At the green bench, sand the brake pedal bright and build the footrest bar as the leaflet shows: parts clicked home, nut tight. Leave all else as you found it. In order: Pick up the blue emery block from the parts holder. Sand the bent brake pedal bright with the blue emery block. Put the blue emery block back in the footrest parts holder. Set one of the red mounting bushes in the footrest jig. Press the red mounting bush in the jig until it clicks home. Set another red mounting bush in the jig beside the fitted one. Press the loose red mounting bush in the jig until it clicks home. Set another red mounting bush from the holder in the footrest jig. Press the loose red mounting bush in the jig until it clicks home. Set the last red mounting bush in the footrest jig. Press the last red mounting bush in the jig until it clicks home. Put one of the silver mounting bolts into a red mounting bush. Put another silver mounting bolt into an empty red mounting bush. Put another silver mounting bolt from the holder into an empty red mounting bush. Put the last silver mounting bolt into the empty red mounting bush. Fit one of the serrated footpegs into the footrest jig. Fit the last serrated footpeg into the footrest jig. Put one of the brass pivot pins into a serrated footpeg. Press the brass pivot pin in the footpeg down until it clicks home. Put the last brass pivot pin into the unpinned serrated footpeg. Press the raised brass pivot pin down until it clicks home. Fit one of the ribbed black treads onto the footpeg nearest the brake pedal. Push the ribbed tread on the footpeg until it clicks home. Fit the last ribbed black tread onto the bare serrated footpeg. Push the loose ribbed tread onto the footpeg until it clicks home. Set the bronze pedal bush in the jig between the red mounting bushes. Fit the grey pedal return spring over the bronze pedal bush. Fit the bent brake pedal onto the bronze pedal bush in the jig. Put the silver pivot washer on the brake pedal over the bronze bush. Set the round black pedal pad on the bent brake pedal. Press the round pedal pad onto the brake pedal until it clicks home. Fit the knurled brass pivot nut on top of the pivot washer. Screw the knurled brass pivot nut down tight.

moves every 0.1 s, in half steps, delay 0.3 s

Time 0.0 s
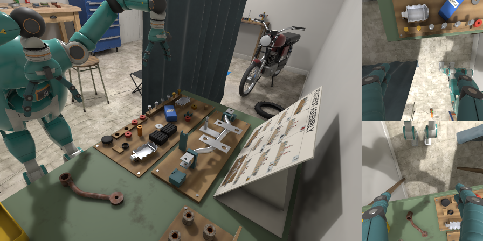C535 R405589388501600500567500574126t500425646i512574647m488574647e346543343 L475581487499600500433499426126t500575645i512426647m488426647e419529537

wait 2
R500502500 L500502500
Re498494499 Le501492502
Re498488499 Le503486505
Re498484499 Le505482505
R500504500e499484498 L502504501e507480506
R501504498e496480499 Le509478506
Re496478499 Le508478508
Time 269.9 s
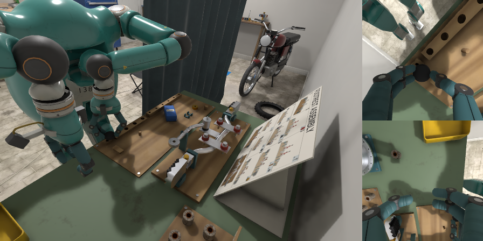C535 R447588327500600500420500560034t500474630i512525631m488525630e375522309 L446611386500600500600500510028t500522645i512478646m488477646e501547438

L586454473500508500500
L585454475500506500500
L586454473501506498500
L588456474501508498500
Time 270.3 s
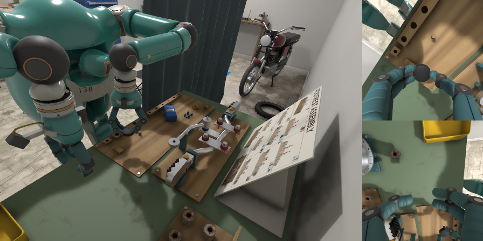C535 R447588327500600500420500560034t500474630i512525631m488525630e375523309 L465601380500600500600500504028t500522645i512478646m488477646e505540444

L585456475498508499500
L580458478498506499500
L567464481501506498500
L550474484501506498500
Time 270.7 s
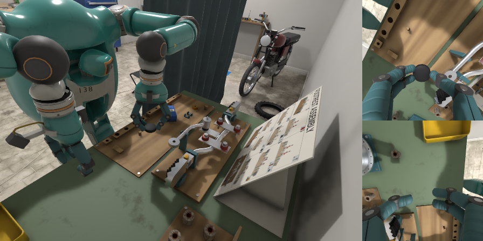C535 R447588327500600500420500560034t500474630i512525631m488525630e375522309 L484591374500600500600500498028t500522645i512478646m488477646e506535446

L527486491
hold
hold
hold
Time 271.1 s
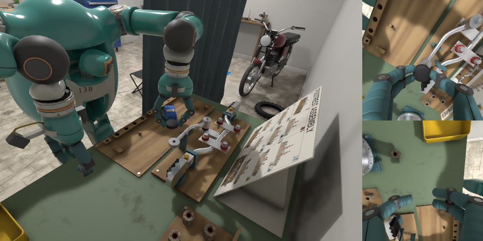C535 R447588327500600500420500560034t500474630i512525631m488525630e375522309 L499583369500600500600500494028t500522645i512478646m488477646e505532444

L500500500
hold
hold
hold
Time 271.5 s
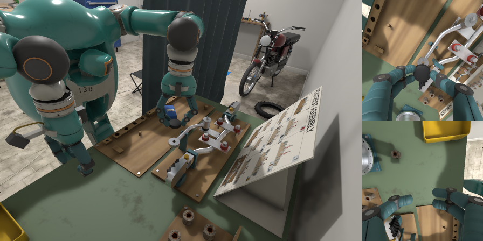C535 R447588327500600500420500560034t500474630i512525631m488525630e375523309 L500583369500600500600500493028t500522645i512478646m488477646e505531444

hold
L501516498e501502502
L502532499498500501500e505510505
L502542499496500501500
L504546499496500501500
L504548501496500501500
L502542501
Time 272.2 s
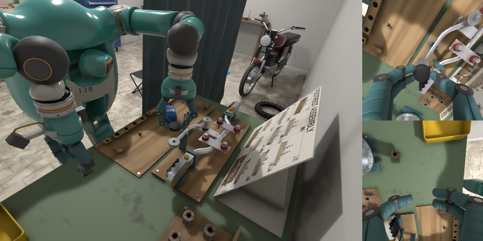C535 R447588327500600500420500560034t500474630i512525631m488525630e375523309 L500586369500600499600500493028t500522645i512478646m488477646e505532444

L500530500498500499500
L501522498
L500512500
hold
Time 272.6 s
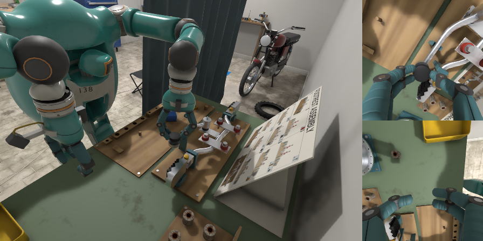C535 R447588327500600500420500560034t500474630i512525631m488525630e375523309 L500596369499600496600500493028t500522645i512478646m488477646e507538446

hold
hold
L500500500t500489496i500507498m500509497
Lt500496499i500503499m500503499
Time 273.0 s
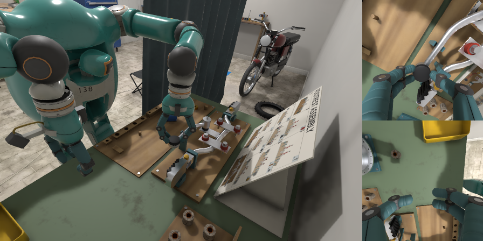C535 R447588327500600500420500560034t500474630i512525631m488525630e375523309 L500599369499600496600500493028t500522645i512478646m488477647e507540446

L500498500t500501500i500499500m500499500
L500496500t500502500i500498500m500498500
L500488500502500501500t500503500i500497500m500497500
L500480500504500499500t500504500i500496500m500496500
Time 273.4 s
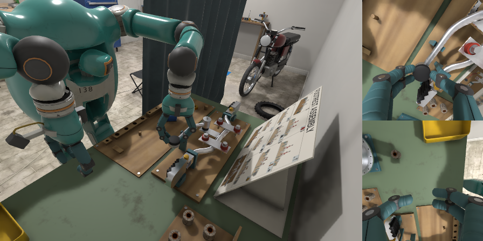C535 R447588327500600500420500560034t500474630i512525631m488525630e375523309 L500599369499600496600500493029t500523645i512477646m488477647e507540446

L500480500504500499500t500505500i500495500m500495500
L500486500504500499500t500504500
Lm500498500
L501498498502500501500
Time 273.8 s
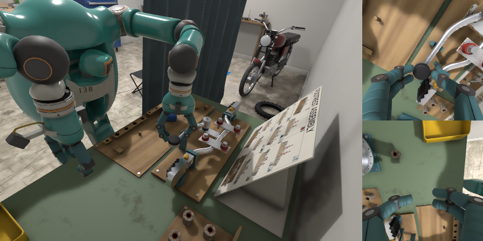C535 R447588327500600500420500560034t500474630i512525631m488525630e375523309 L500596369500600498600500493037t500527645i512473646m488473647e506538445

Lt500501500
hold
Lt500496500i500503500m500505500
Lt500488500i500511500m500512500
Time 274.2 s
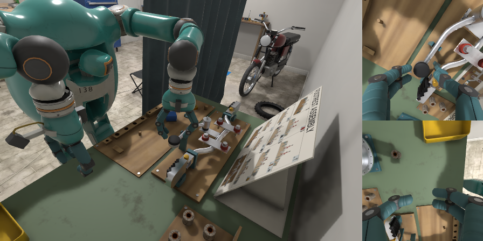C535 R447588327500600500420500560034t500474630i512525631m488525630e375523309 L501594369500600500600500493043t500530645i512471646m488470647e505537444

Lt500488500m500512500
Lt500488500i500511500m500512500
Lt500495500i500504500m500506500
Lt500496500i500504500m500505500
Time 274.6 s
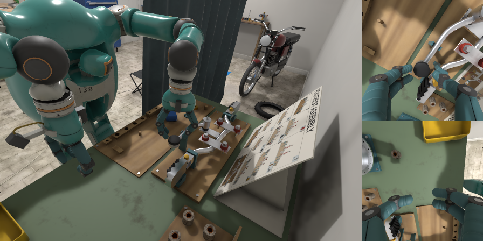C535 R447588327500600500420500560034t500474630i512525631m488525630e375523309 L500594369500600500600500493030t500523645i512476646m488477647e505537444

Lt500499500i500501500m500501499
L499506502t500492497i500505498m500507497
L499512502t500499500i500502500m500501500
L500514500t500494498i500504499m500504499
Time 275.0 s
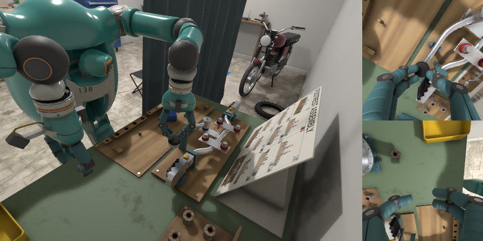C535 R447588327500600500420500560034t500474630i512525631m488525630e375523309 L500594369500600500600500493014t500515645i512484646m488486647e505537444

L501514498t500487494i500510496m500510496
L500518500t500482491i500513495m500514494
L502520501t500507503i500499502m500495502
L506522500i500496504
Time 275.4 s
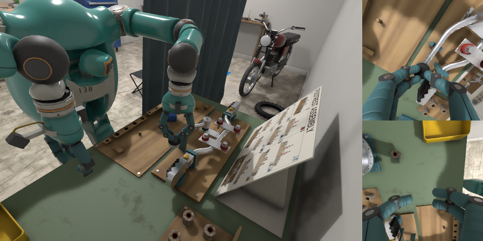C535 R447588327500600500420500560034t500474630i512525631m488525630e375523309 L500596369500600500600500493004t500510644i512487645m488490645e506538444

L509526498i500495505
L506528500t500511504i500495505m500492503
Lt500512505m500492503
Lt500513505i500494505m500492503
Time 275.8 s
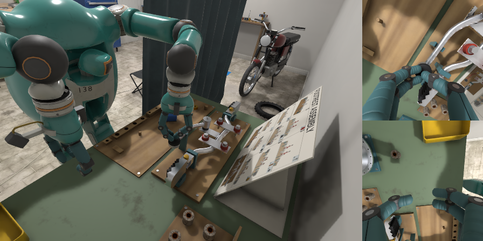C535 R447588327500600500420500560034t500474630i512525631m488525630e375522309 L500597369499600500600501493000t500506642i512489644m488492644e505539444

Lt500513505i500493505m500492503
L502500499t500519505i500487506m500488503
L502484501501498498500t500530504i500475505m500480501
L500470508500490500500t500534500i500465501m500479499
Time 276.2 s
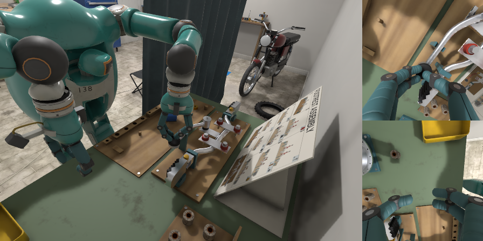C535 R446589327500600500420500560034t500474630i512525631m488525630e375523309 L499597369499600500600501493003t500509643i512491645m488487646e505539444

L505464535498464499500t500518498i500475497m500483498
L512472561498440499500t500505498i500490497m500490499
L520486574500428500500t500497500i500501499m500496500e529486570
L520496572501426502500t500497500i500503499e525488569
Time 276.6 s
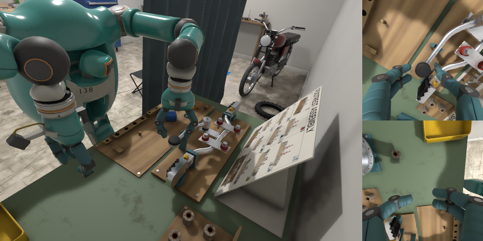C535 R447588326500600500420500560034t500474630i512525631m488525630e375523309 L500591372500600500600500506064t500543646i512460648m488465647e507536447

L521500570501426502500
L520504572502424501500
L520500572500424500500
L520500572499426502500
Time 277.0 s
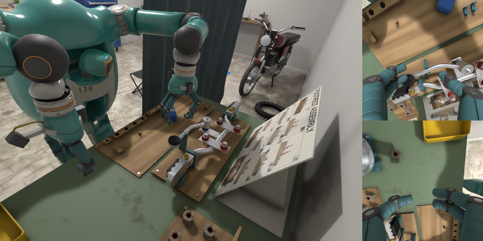C535 R447588327500600500420500560034t500474630i512525631m488525630e375522309 L504589386500600500586500551063t500541646i512460647m488461647e512534459

L520502574501426502500
L520502574502424501500e506488570
L520502572502424501500
L520500572499426502500
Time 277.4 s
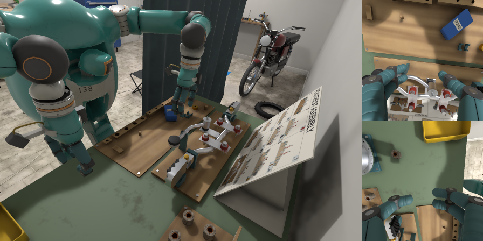C535 R447588327500600500420500560034t500474630i512525631m488525630e375522309 L509590404500600499538501592063t500540645i512461646m488461647e517534479

L520500572499426502500
L520500572502426501500
L520502572502426501500
L520500572500424500500
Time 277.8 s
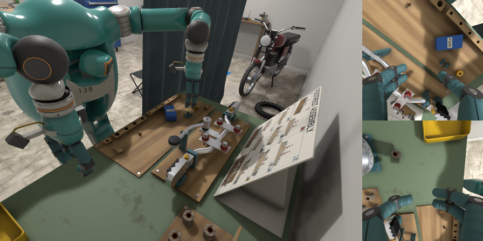C535 R447588327500600500420500560034t500474630i512525631m488525630e375522309 L514590420500600499482501598063t500540645i512461646m488461647e516531495

L518500571500426500500e478482567
L520502572500426500500e474480566
L520512572500426500500
L520530572501426502500
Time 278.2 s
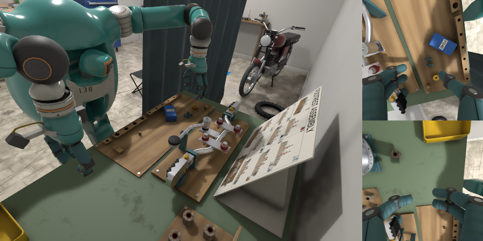C535 R447588327500600500420500560034t500474630i512525631m488525630e375523309 L517590434500600500437500578063t500540645i512461646m488461647e514530507

L518552565501434502500
L515568554500446500500
L510568538501460498500
L508556525501476498500
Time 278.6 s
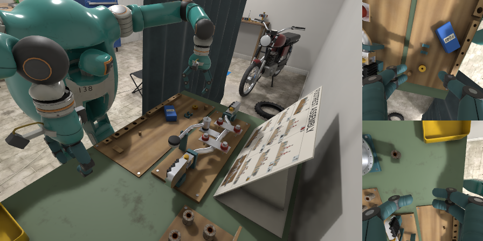C535 R447588327500600500420500560034t500474630i512525631m488525630e375522309 L522594449500600500405500533063t500540645i512461646m488461647e508527521

L503532511500490500500
L501510502
L501502498500500500500
hold
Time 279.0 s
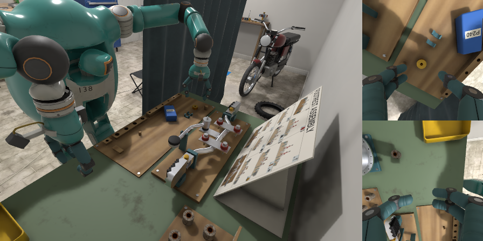C535 R447588327500600500420500560034t500474630i512525631m488525630e375522309 L524607457500600500400500507063t500540645i512461646m488461647e505531527

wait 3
L501514498t500492500i500508500m500508500
L501530496t500488500i500512500m500512500
L501540496t500488500i500512500m500512500
L501542498t500488500i500512500m500512500
